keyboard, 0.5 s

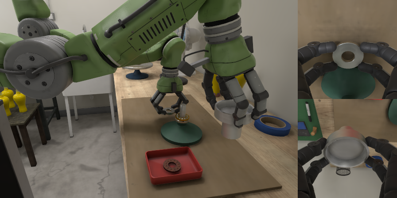R 174 171 353, 31 95 8, -26 0 97, 59, tips 18 -39 146, 18 36 146, -18 37 146, -18 -40 146. L 77 337 659, 0 100 0, 97 0 25, 33, tips 19 25 130, 18 -24 130, -18 -24 130, -18 26 130. Base. Camera 1274, 0 39 92, 100 0 0

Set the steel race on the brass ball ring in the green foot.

R> x15 L> d18 r80 s61 x15 thumb -1 -1 0 index 0 3 -1 middle 0 3 -1 ring 0 -2 -1
